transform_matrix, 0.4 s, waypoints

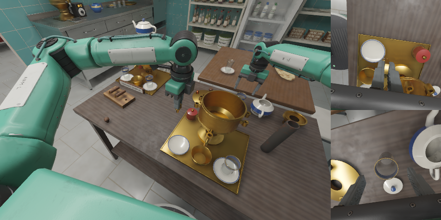R 798 -239 840, 1 1 -100, -34 -94 -1, 80. L 496 71 929, 1 1 -100, 95 -31 0, 7. Base. Head 15 46. Camera 134 21 1277, 67 18 -72, 26 -96 0
right matrix: 0.939 -0.345 0.009 0.798 -0.345 -0.939 0.006 -0.239 0.006 -0.009 -1.000 0.840; gripper: 0.080
left matrix: 0.310 0.951 0.006 0.496 0.951 -0.310 0.009 0.071 0.010 0.003 -1.000 0.929; gripper: 0.007
base: 0.000 0.000 0.000
head: 0.266 0.800

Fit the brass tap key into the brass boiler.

right matrix: 0.939 -0.345 0.009 0.798 -0.345 -0.939 0.006 -0.240 0.006 -0.009 -1.000 0.840
left matrix: 0.280 0.960 -0.001 0.440 0.960 -0.280 0.004 -0.052 0.004 -0.002 -1.000 0.948; gripper: 0.000
